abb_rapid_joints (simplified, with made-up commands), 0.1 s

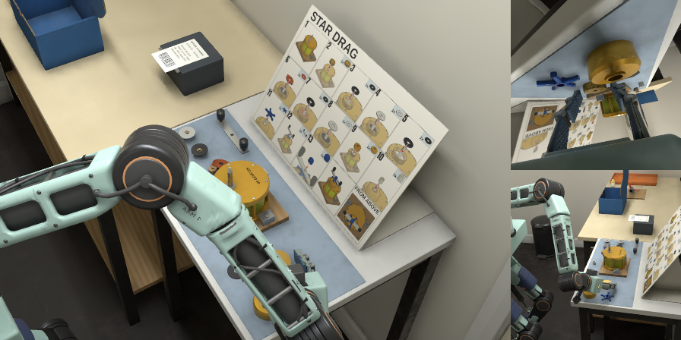R joints 23 66 -30 83 79 89 29, 550 -166 808, 35 75 -56, -91 42 0, 66. Torso joints 310. Base. Camera 116 -679 1857, 38 52 -76, 81 -58 1
MoveAbsJ [22.5,66.1,-29.7,82.7,78.8,88.9,28.9], v10, fine, tool0;
g_MoveTo 66.0;
Set_torso [310.2];
Set_base [0.0,0.0,0.0];

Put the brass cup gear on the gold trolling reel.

g_MoveTo 41.1;
Set_base [0.0,-0.1,0.0];
